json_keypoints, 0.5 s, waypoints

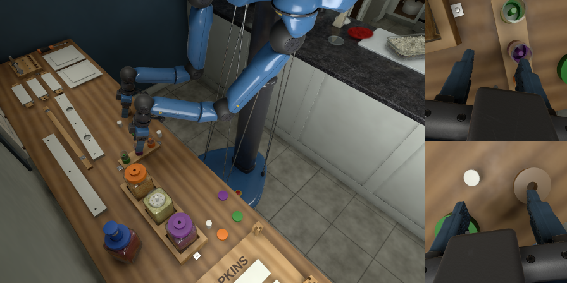R 469 -378 938, 26 -15 -95, -53 -85 -1, 74. L 556 -94 1003, 28 -11 -95, -39 -92 -1, 54. Base. Camera 804 640 1913, -43 -45 -78, -74 68 1
{"right": {"points": [438.0, -359.8, 1052.8, 494.4, -338.7, 938.9, 444.3, -418.0, 938.0]}, "left": {"points": [522.2, -80.5, 1117.6, 541.8, -128.0, 1003.0, 570.5, -59.5, 1003.5]}, "base": [0.0, 0.0, 0.000]}

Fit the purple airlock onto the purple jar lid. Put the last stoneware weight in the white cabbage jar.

{"right": {"points": [411.2, -414.5, 1027.3, 467.4, -387.0, 914.6, 430.7, -473.4, 914.3]}, "left": {"points": [509.1, -119.6, 1078.1, 528.1, -171.0, 965.1, 562.6, -105.2, 965.4]}, "base": [0.0, 0.2, 0.000]}
